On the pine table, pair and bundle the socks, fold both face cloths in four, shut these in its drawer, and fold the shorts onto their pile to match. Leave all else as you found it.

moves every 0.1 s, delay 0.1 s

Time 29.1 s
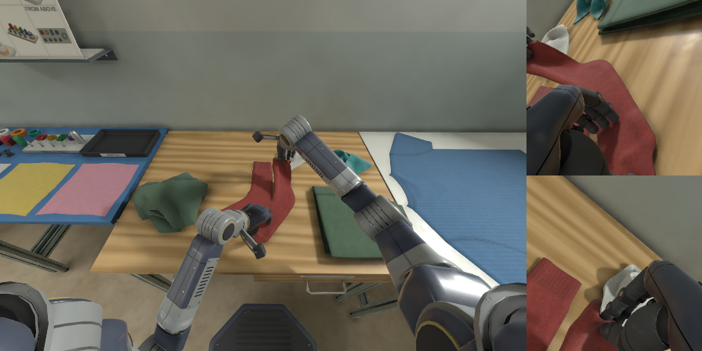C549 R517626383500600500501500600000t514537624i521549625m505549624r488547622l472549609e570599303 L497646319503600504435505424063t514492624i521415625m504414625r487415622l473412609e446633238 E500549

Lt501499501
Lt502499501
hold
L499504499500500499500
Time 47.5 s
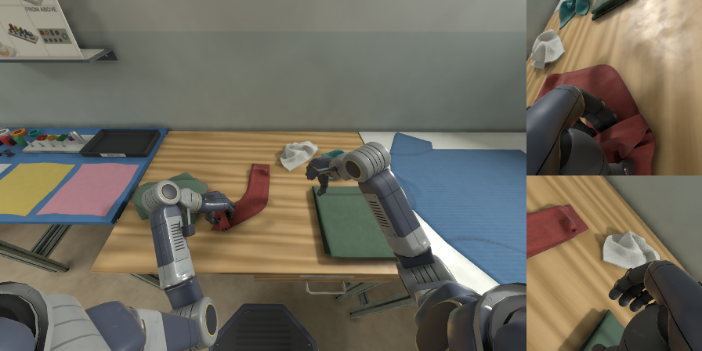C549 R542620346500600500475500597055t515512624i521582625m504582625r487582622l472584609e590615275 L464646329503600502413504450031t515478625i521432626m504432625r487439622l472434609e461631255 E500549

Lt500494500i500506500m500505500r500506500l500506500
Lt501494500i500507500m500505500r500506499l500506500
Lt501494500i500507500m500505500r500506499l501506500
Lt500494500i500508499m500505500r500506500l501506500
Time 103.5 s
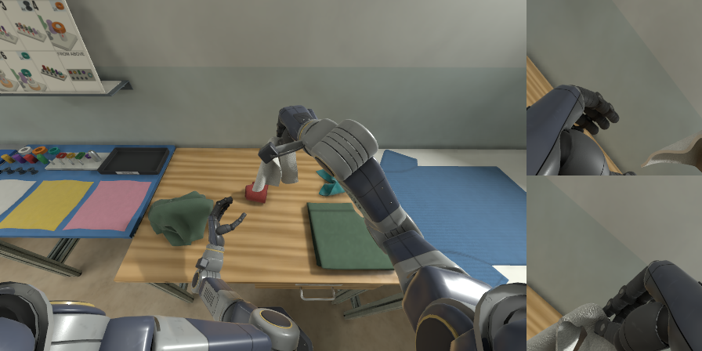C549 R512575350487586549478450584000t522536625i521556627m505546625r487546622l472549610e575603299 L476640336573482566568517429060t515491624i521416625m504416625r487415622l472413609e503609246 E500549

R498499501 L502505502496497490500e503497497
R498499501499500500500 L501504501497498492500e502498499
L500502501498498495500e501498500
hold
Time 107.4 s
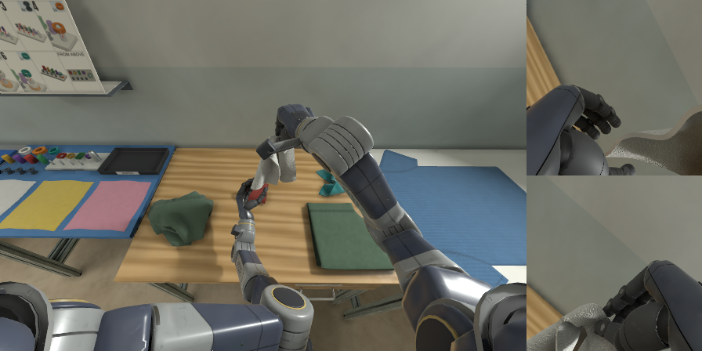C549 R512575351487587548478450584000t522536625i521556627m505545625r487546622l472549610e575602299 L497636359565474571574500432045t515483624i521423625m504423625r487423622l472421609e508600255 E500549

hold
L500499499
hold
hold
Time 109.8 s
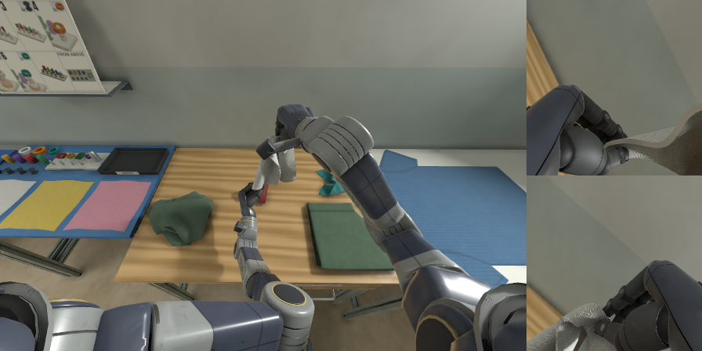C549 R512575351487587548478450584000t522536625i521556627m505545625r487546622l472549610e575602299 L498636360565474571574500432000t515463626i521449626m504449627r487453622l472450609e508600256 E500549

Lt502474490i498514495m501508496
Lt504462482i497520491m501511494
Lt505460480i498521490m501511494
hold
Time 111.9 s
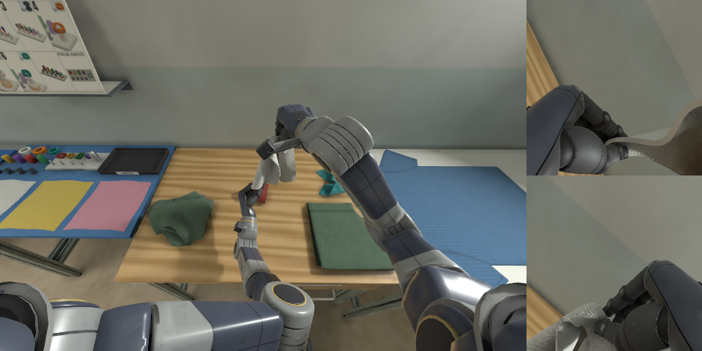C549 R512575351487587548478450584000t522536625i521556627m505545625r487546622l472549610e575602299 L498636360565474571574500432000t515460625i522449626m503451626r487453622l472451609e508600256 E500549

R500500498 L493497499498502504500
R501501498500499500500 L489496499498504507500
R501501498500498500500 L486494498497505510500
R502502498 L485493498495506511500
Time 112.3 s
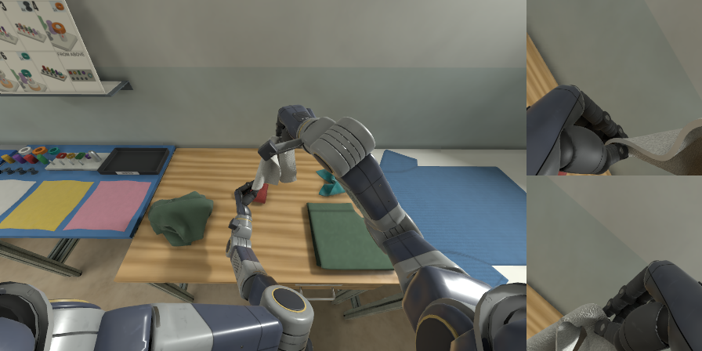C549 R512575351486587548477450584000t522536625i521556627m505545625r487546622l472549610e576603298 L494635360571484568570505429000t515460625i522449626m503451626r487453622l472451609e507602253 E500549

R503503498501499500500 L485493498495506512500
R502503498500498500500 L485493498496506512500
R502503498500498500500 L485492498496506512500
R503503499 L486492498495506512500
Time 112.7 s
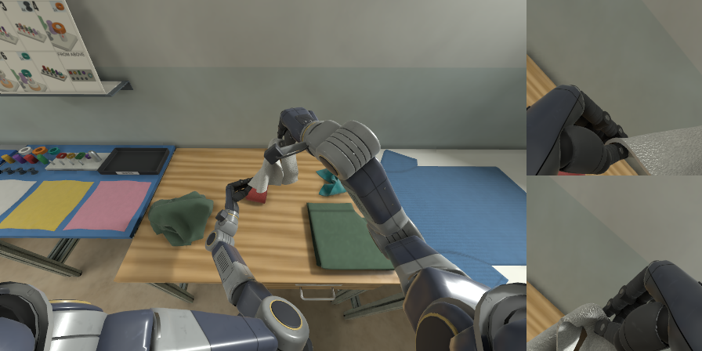C549 R514577351485587548475450583000t522536625i521556627m505545625r487546622l472549610e577605295 L487633359579503562561512422000t515460625i522449626m503451626r487453622l472451609e504607250 E500549

R503504498500499500500 L487491498495506512500
R503504497500498500500 L487491497496507512500
R503503498500498500500 L488491497496507511500
R503504498 L489490498495506511500
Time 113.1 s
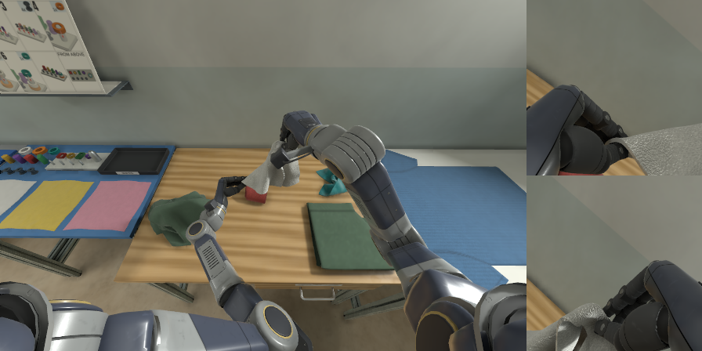C549 R515579350484587548474450582000t522536625i521556627m505545625r487546622l472549610e578607293 L483630358582520554551516416000t515460625i522449626m503451626r487453622l472451609e501611249 E500549

R503504498500499500500 L490490498495506512500
R503504498500498499500 L491490497496507512500
R503504498 L492490497496506512500
R503505498500498500500 L493490497496506512500
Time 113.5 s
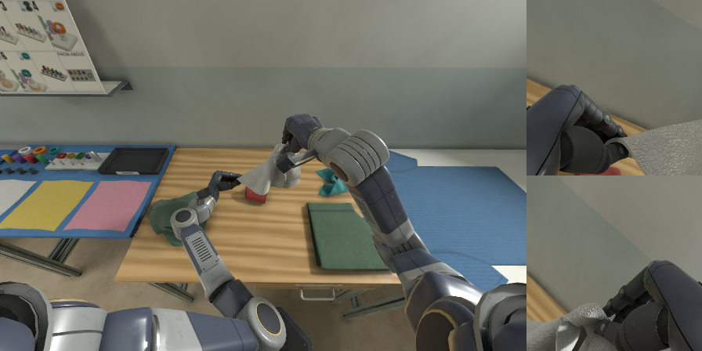C549 R517581350484587547472450582000t522536625i521556627m505545625r487546622l472549610e580610289 L478626357581542542539518409000t515460625i522449626m503451626r487453622l472451609e495616252 E500549

R504505498 L494489497497506512500
R504505498500498500500 L494490496499505513500
R504505498500497500500e506504491 L495489496501504513500
R503505498e506505491 L496488496502504513500
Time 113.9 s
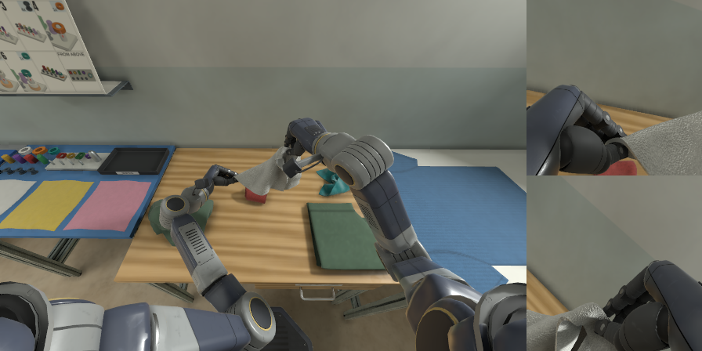C549 R519583350483587547469450581000t523536625i521556627m505545624r487546622l472549610e581612286 L476623356575556536529521407000t516460625i522449626m503451626r487453622l472451609e491618254 E500549

R504506499500498500500 L496488495502504514500
R504506498500497500500 L496488495502504514500
R504507498500497500500 L496487495502504513500
R504506498 L496487495502504513500
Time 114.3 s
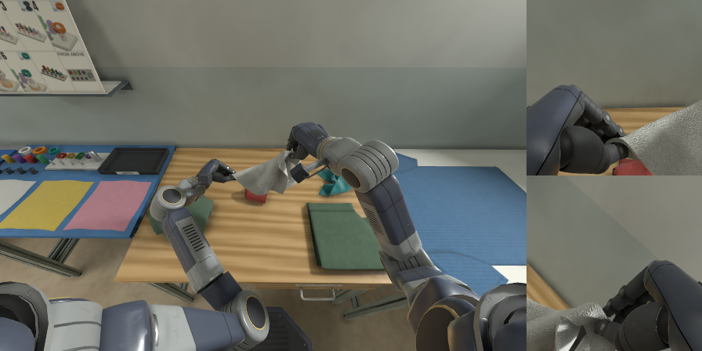C549 R520586349481587546466450580000t523536625i521556627m505545624r487546622l472549610e583615282 L474618354563570533518528406000t516460625i522449626m503451626r487453622l472451609e488620256 E500549

R504507499500498500500 L496486495502504514500
R504507499500497500500 L497486495502504514500
R504508498500497500500 L497486495502504513500
R504508498500497500500 L498485494502504513500
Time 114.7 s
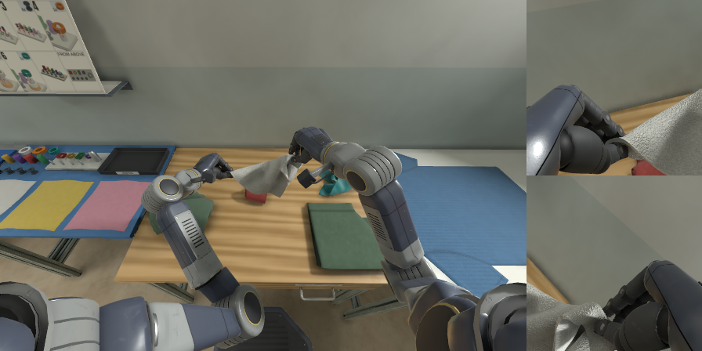C549 R523590349479587545463450578000t523536625i521556627m505545624r487546622l472549610e583619275 L471612352547582531504534406000t516460625i522449626m503451626r487453622l472451609e486621260 E500549

R504508498 L498484494502504513500
R505508498500498500500 L498484494502504513500e503495511
R505509498500497500500 L499485493501504514500e504494511
R505509499500497500500 L500484493501504514500
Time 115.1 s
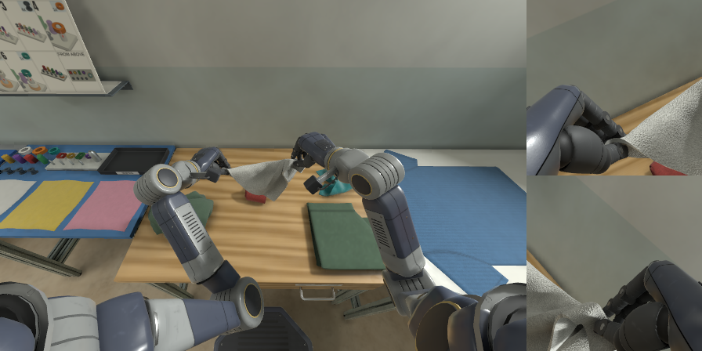C549 R525594349477587544461450577000t523536625i521556627m505545624r487546622l472549610e583621271 L470606350533589531493535407000t516460625i522449626m503451626r487453622l472451609e486619263 E500549

R505509498 L499484494502504513500
R504509498500498500500 L499484494502504513500
R504508498500497500500 L500485493502503512500
R503506499 L501488494501502509500
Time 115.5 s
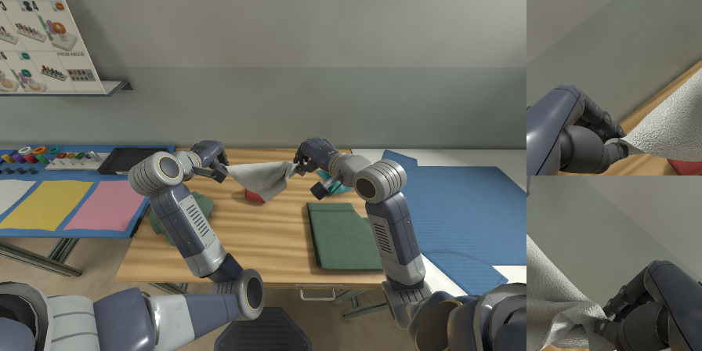C549 R527598349475587544458450576000t523536624i521556627m505545624r487546622l472549610e582624264 L470599347514594532479535409000t516460625i522449626m503452626r487453622l472451609e486617268 E500549

R502504499500499499500 L500492496501502506500
L499496498
L499499499500501501500
hold
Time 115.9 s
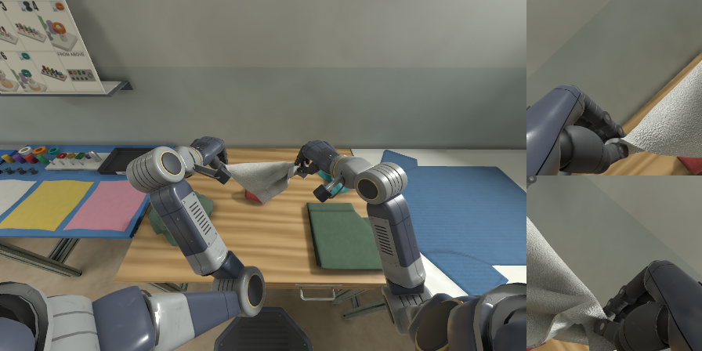C549 R528600349476587543457450575000t523536624i521556627m505545624r487546622l472549610e581625263 L470597346509594533475534409000t516460625i522449626m503452626r487453622l472451609e487616270 E500549

hold
hold
hold
hold
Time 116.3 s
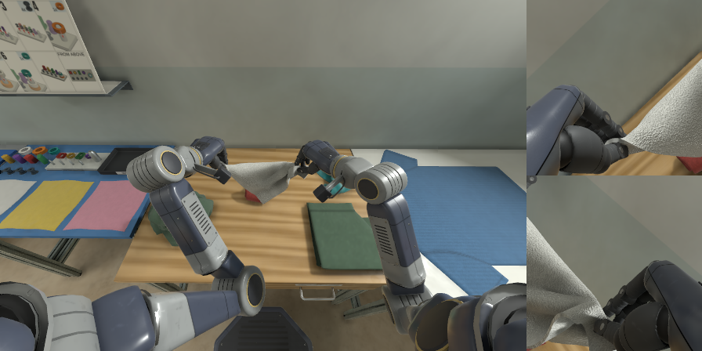C549 R528600349476587543457450575000t523536624i521556627m505545624r487546622l472549610e581625263 L470597346509594533475534409000t516460625i522449626m503452626r487453622l472451609e487616270 E500549

hold
hold
hold
hold
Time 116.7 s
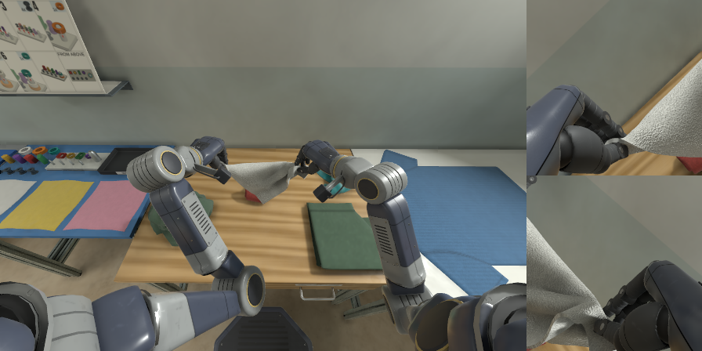C549 R528600349476587543457450575000t523536624i521556627m505545624r487546622l472549610e581625263 L470597346509594533475534409000t516460625i522449626m503452626r487453622l472451609e487616270 E500549

hold
hold
hold
hold
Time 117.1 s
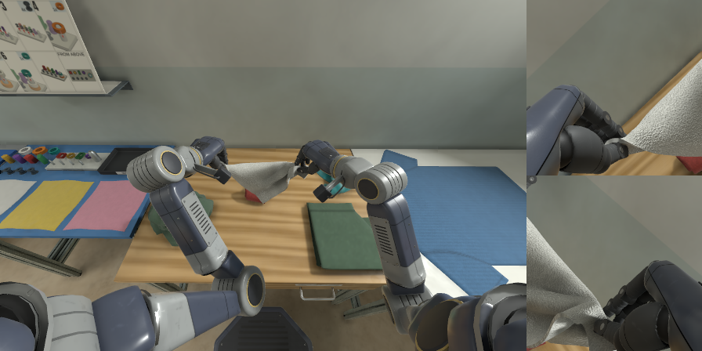C549 R528600349476587543457450575000t523536624i521556627m505545624r487546622l472549610e581625263 L470597346509594533475534409000t516460625i522449626m503452626r487453622l472451609e487616270 E500549

hold
hold
R498501499500499501500t497535483 L500499499
R497502499t495526488i499481492m500500498r500506501l499505501 L500498499
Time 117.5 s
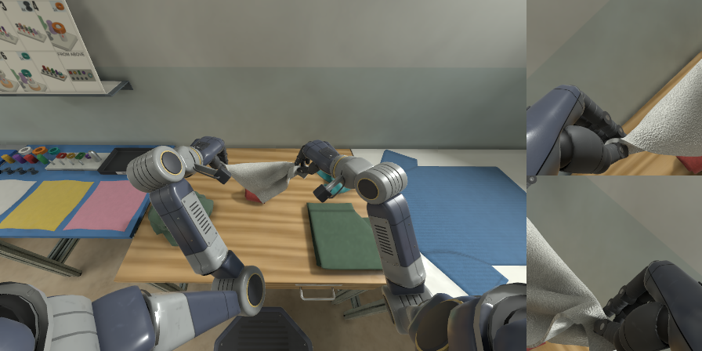C549 R528600349475587543457450575000t523536624i521556627m505545624r487546622l472549610e581625263 L470597346509594533475534409000t516460625i522449626m503452626r487453622l472451609e487616270 E500549

R495504499499500502500t493502498i500502499m499518503r499516502l497518502 L501497499
R493506499498500503500t492482500i499519499m499529503r499528501l499526501 L501497499
R493507499498500503500t492477500i499522498m500530501r499528500l501525499 L501497499
R493507499499500503500t495476500i498521497m500517499r501517498 L501497499
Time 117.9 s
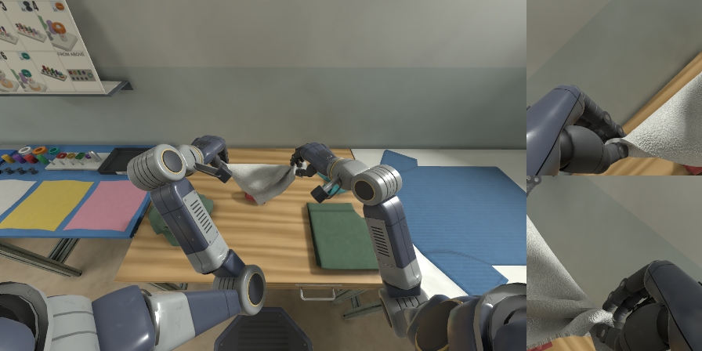C549 R525602349472587541459450576023t517528624i521567627m504566627r486568624l470570612e580626262 L470596346509594533475534409000t516460625i522449626m503452626r487453622l472451609e487616270 E500549

R493508499499500503500t498489500i499509499m500508499r502507498l502507498 L501496498
R493508499499500503500t500498500i499501500r501502499l501503499 L502496498
R492507499499500503500 L502496499
R492507498498500503500 L501497499
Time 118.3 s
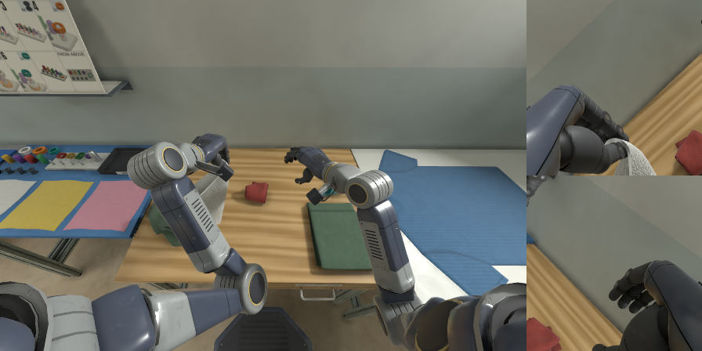C549 R523606349468586540461450577051t515513624i521580625m504579626r487580622l472581609e576628259 L471595346509594533475534409000t516460625i522449626m503452626r487453622l472451609e488615271 E500549

R493507499498500503500t500501500 L501497499
R494507499499500502500 L501496499
R495505499499500502500 L501497499
R497503499
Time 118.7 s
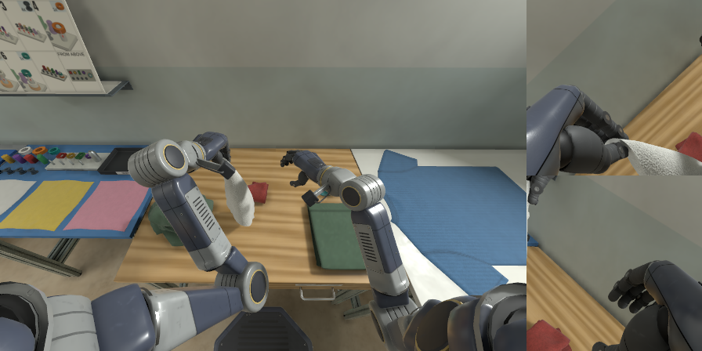C549 R519609349464586537463450579050t515514624i521579626m504579626r487580622l472581609e573629256 L472593347509594533475534409000t516460625i522449626m503452626r487453622l472451609e489614272 E500549

R498501499 L500499498
hold
hold
hold
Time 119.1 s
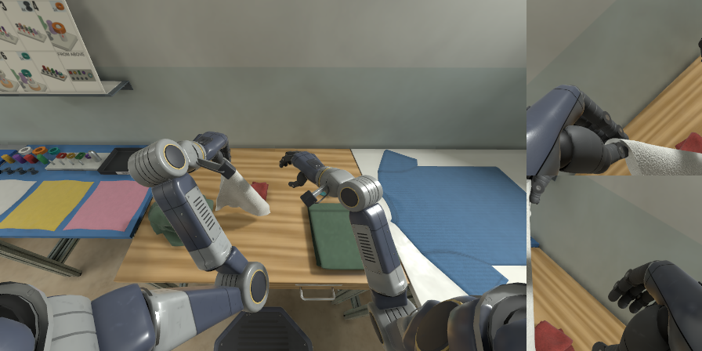C549 R519610349464585537463450579050t515514624i521579626m504579626r487580622l472581609e573629256 L472593346509594533475534409000t516460625i522449626m503452626r487453622l472451609e489614272 E500549

hold
hold
R503501498499500502500 L500499499
R507502498497500504500e504500497 L500498499
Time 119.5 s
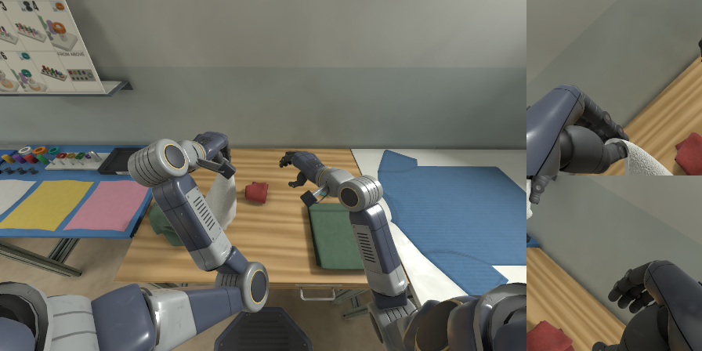C549 R519610349464585537464450579050t515514624i521579626m504579626r487580622l472582609e573629256 L472593346509594533475534409000t516460625i522449626m503452626r487453622l472451609e489614272 E500549

R511504497494500507500 L501497499501500500500
R515506496492500509500 L501497499502500499500
R516507496491501510500 L501496498502500499500
R515507496491501510500 L501496498502500500500
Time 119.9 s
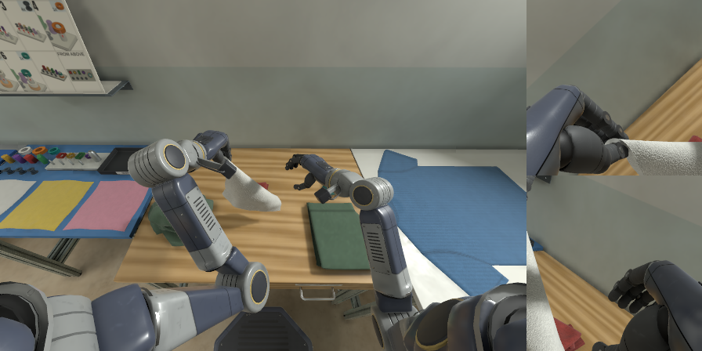C549 R525612347452583528471455585050t515514624i521579626m504579626r487580622l472582609e573630253 L473592346510593535475536410000t516460625i522449626m503452626r487453622l472451609e489614271 E500549

R514508496491500511500 L501496499502500500500
R513508496490500511500 L501497499502500499500
R511508496490500510500 L502497498502500499500
R509508496491501510500 L501497498502500499500
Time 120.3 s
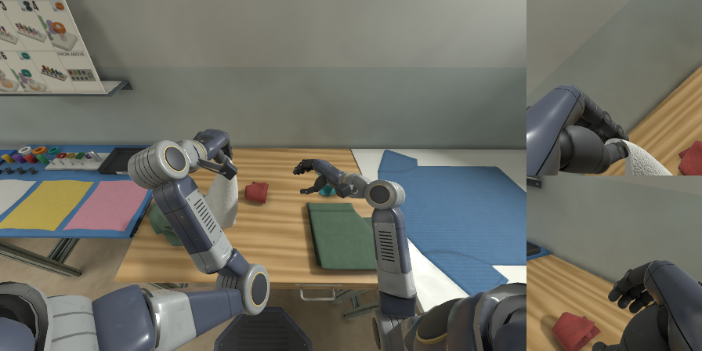C549 R530616346440578517477463590050t515514624i521579626m504579626r487580622l472582609e572630251 L474591346510592537476538411000t516460625i522449626m503452626r487453622l472451609e489614271 E500549

R507509496491501510500 L501496498502500500500
R505509496491500511500 L501497498502500500500e503500496
R503509496492501511500 L501497499502500499500
R501509496493503512500 L501497499502500499500
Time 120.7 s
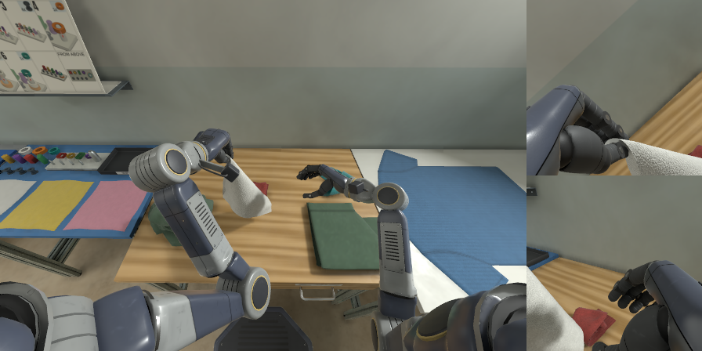C549 R533620344427568507484473595050t515514624i521579626m504579626r487580622l472582609e570631248 L475589346511591540476541412000t516460625i522449626m503452626r487453622l472451609e490614269 E500549

R500510495495504512500 L501498499502500499500
R499510495496504512500 L501498498502500500500
R499510496496504512500 L500497498502500500500
R499510496495504513500 L500498499502500499500
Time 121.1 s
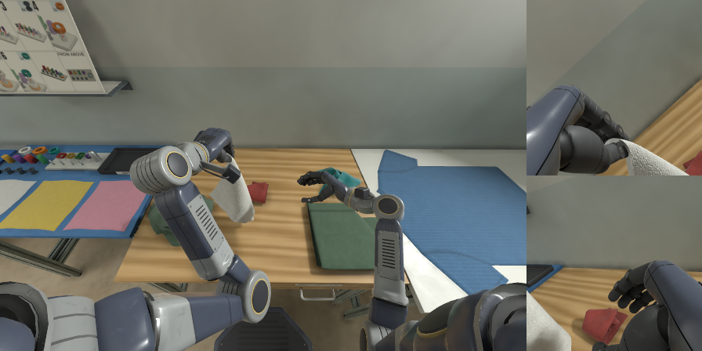C549 R533624343416555507494478597050t515514624i521579626m504579626r487580622l472582609e564633245 L476589346511590542476544413000t516460625i522449626m503452626r487453622l472451609e490615268 E500549

R498510495495505513500 L501498499
R497511495496505512500 L501498498501500500500
R496511496496504512500 L501498498502500500500
R495511496495504512500 L501498499502500499500
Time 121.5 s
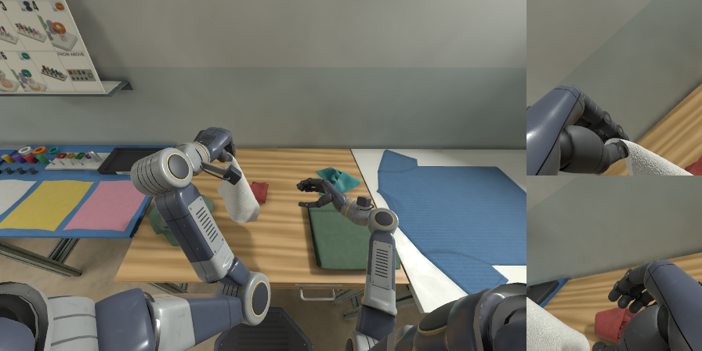C549 R531629341407535510505486599050t515514624i521579626m504579626r487580622l472582609e553633239 L476588346512589545476546414000t516460625i522449626m503452626r487453622l472451609e489616267 E500549

R493511495495504513500 L500498499502500499500
R492511495496504513500 L500498498
R491511496496504512500 L501498498502500500500
R491510496496504511500
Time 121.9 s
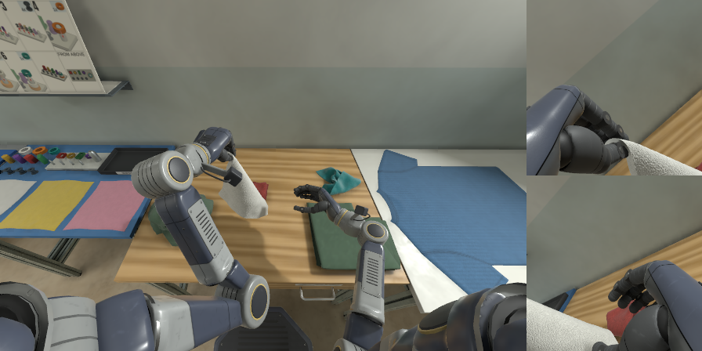C549 R529632340403519514513494599050t515514624i521579626m504579626r487580622l472582609e547633236 L477587346512588546477548415000t516460625i522449626m503452626r487453622l472451609e489616266 E500549

R492508497497503508500 L500499499501500499500
R494504498498502505500 L500499499
R496502498499501503500
hold
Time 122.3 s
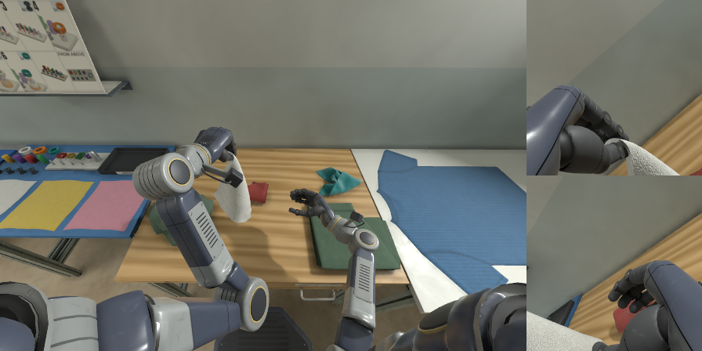C549 R526635339402509517517500598050t515514624i521579626m504579626r487580622l472582609e541632233 L477587346513587548477549416000t516460625i522449626m503452626r487453622l472451609e489617265 E500549

hold
hold
hold
hold
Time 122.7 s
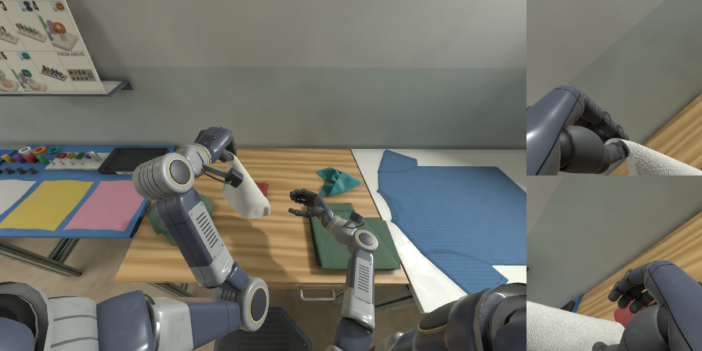C549 R526635339402509517517500598050t515514624i521579626m504579626r487580622l472582609e540632233 L477587346513587548477549416000t516460625i522449626m503452626r487453622l472451609e489617265 E500549

hold
hold
hold
hold
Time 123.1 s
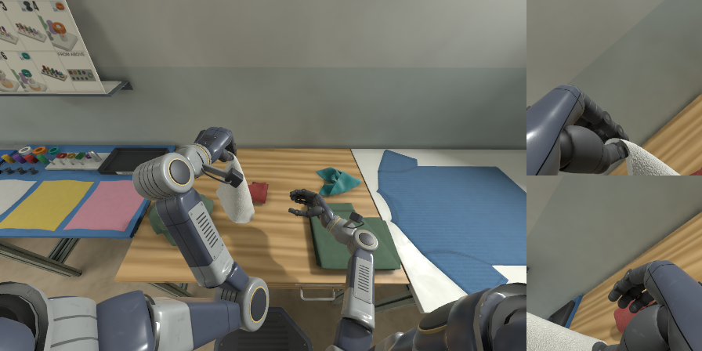C549 R526635339402509517517500598050t515514624i521579626m504579626r487580622l472582609e540632233 L477587346513587548477549416000t516460625i522449626m503452626r487453622l472451609e489617265 E500549

hold
hold
hold
hold
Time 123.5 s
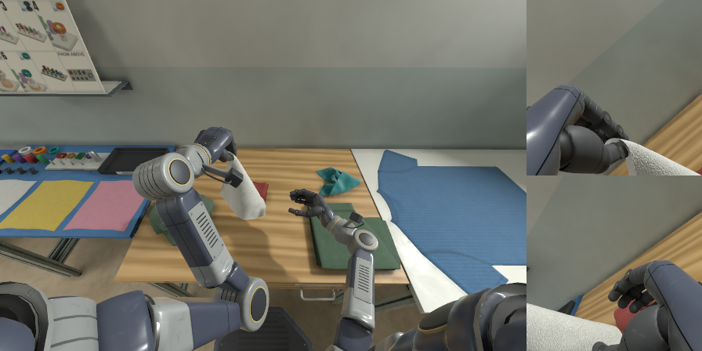C549 R526635339402509517517500598050t515514624i521579626m504579626r487580622l472582609e540632233 L477587346513587548477549416000t516460625i522449626m503452626r487453622l472451609e489617265 E500549

hold
hold
hold
hold
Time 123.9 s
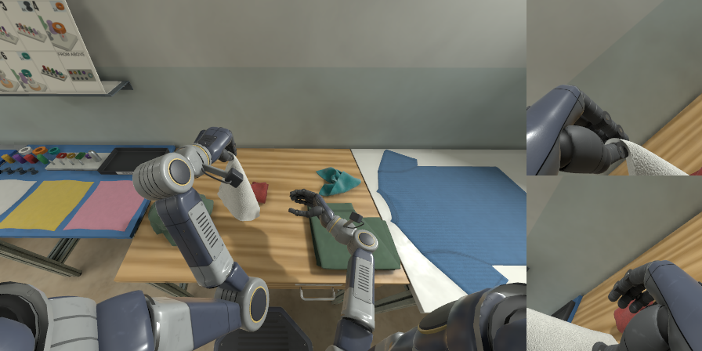C549 R526635339402509517517500598050t515514624i521579626m504579626r487580622l472582609e540632233 L477587346513587548477549416000t516460625i522449626m503452626r487453622l472451609e489617265 E500549

hold
hold
hold
hold
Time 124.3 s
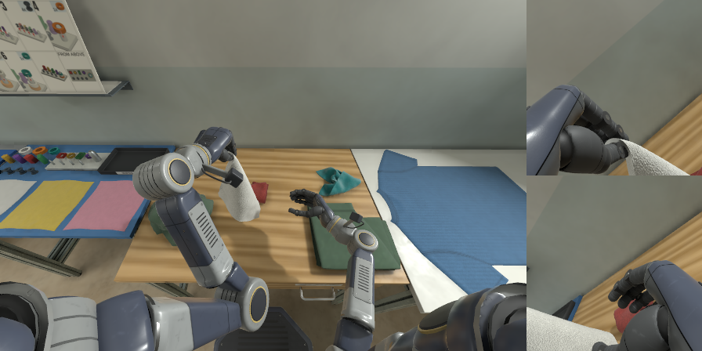C549 R526635339402509517517500598050t515514624i521579626m504579626r487580622l472582609e540632233 L477587346513587548477549416000t516460625i522449626m503452626r487453622l472451609e489617265 E500549

hold
hold
hold
hold
